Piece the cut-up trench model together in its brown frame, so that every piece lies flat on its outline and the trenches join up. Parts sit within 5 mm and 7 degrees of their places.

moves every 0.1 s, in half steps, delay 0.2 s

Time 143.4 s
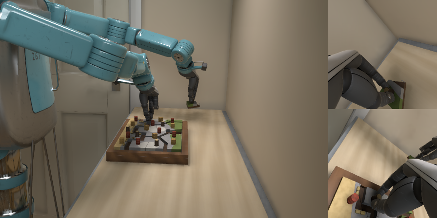C514 R488583540503600502540497592000t515537624i516560626m507544569e465523446 L529575587500600500467500406002t515467625i516443626m507457570e453510586

R500502500t500502499i500497499 L500490496500506500500
Rt500501500i500499500 L497480488500514500500
R500502500t500499500i500501500 L495474474500530500500
Rt500499500i500502500 L491478461498548500500
R500492500t500498500i500502500 L490486449498562500500
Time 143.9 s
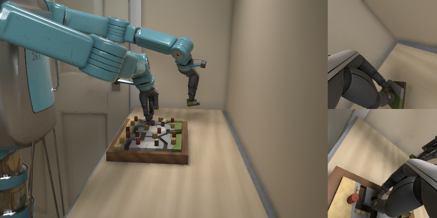C514 R488583540503600502540497592001t515536624i516561626m507544569e465523446 L529572585500600500460500408002t515467625i516443626m507457570e451508589

R500478500t500497500i500503500 L487496443500568500500
R500456500t500493500i500505500m500500501 L487500441500570500500e475490529
R500442498t500496500i499501500m500500502 L487502441498570502500
R499450490t500492500i499505500m500499503 L487500443498570502500
R499468476t500489500i499510500m500499503 L487500443498570500500
